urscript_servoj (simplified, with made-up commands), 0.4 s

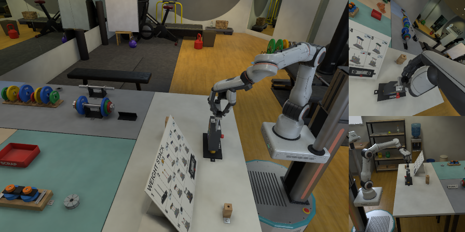R joints -44 8 83 -66 95 49, 551 296 269, 3 -2 -100, 87 -49 3, 18, tips 16 46 176, 34 84 177, 10 88 178, -15 61 79, -31 60 72. Torso joints 408. Base. Camera 689 1161 807, 7 -83 -56, -99 -10 3
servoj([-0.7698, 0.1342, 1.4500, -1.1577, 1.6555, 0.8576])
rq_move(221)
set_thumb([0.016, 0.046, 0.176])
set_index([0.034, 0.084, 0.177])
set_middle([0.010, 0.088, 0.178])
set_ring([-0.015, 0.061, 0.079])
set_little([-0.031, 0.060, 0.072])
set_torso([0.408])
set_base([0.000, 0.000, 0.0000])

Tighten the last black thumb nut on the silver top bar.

servoj([-0.7693, 0.1423, 1.4368, -1.1655, 1.6778, 0.8539])
rq_move(217)
set_thumb([0.016, 0.045, 0.176])
set_index([0.034, 0.085, 0.177])
set_middle([0.010, 0.089, 0.178])
set_ring([-0.015, 0.062, 0.079])
set_base([0.000, 0.000, 0.0002])
